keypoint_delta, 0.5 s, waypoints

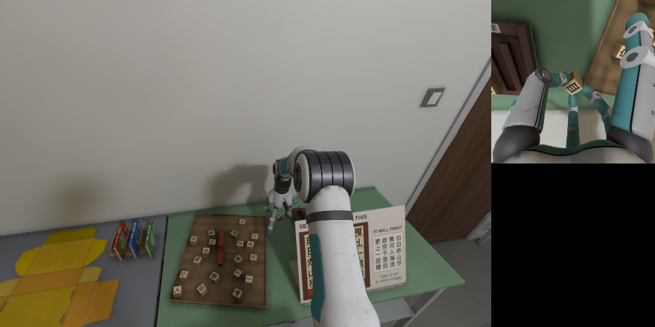R 142 769 686, -1 100 0, -72 -1 69, 28, tips 0 -21 146, 102 -33 138, 13 17 146, -13 19 146, -102 -33 138. Base. Camera 876, 0 58 81, 100 0 0

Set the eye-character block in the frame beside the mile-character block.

R646502490501499525505500472t500503499i500500500m499498499r501498499l500500500 B500500500
